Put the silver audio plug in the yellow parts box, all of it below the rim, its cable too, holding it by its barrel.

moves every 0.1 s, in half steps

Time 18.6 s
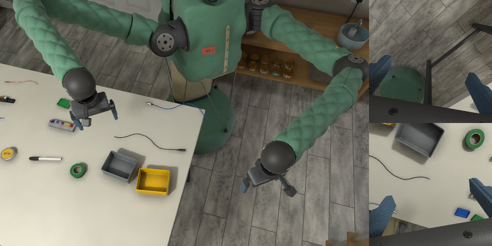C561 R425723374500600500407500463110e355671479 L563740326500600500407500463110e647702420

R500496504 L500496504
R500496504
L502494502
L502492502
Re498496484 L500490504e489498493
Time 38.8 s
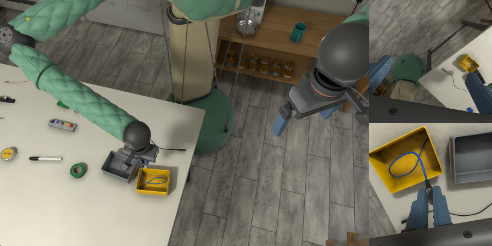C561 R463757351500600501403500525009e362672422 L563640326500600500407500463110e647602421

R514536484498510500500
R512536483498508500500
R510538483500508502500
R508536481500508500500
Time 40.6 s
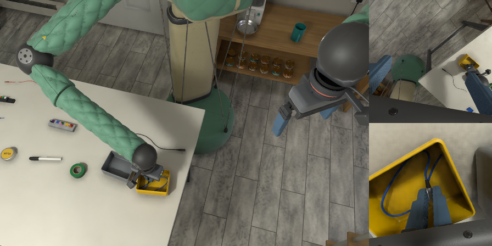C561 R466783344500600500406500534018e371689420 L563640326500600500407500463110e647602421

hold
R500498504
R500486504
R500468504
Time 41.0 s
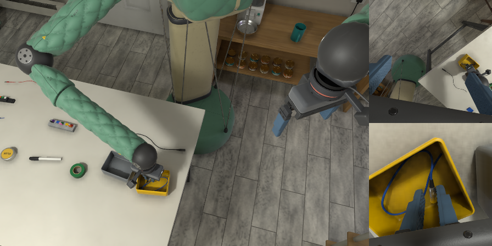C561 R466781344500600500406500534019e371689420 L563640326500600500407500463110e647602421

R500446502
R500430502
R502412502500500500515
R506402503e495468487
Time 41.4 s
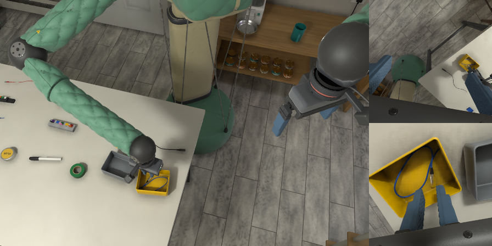C561 R467766345500600500406500534027e369683420 L563640326500600500407500463110e647602421

R515396506500500500540
R526396513500500500530
R532408519500500500525
R528426517
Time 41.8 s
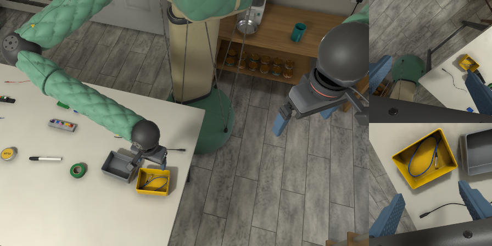C561 R472747347500600500406500534080e367676418 L563640326500600500407500463110e647602421

R519452512
hold
R502494504
hold
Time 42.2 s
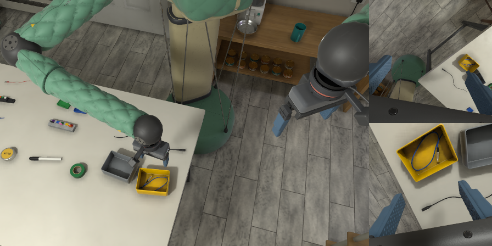C561 R473743348500600500406500534080e367676417 L563640326500600500407500463110e647602421

hold
hold
hold
hold
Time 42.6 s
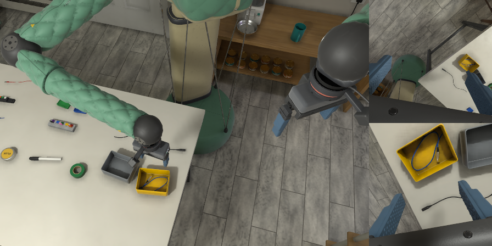C561 R473743348500600500406500534080e367676417 L563640326500600500407500463110e647602421

hold
hold
hold
hold
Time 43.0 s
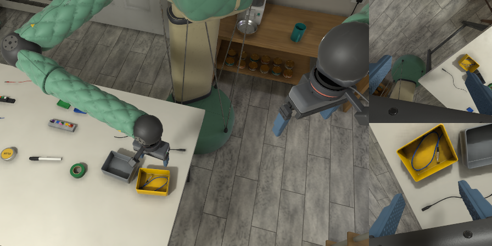C561 R473743348500600500406500534080e367676417 L563640326500600500407500463110e647602421

done
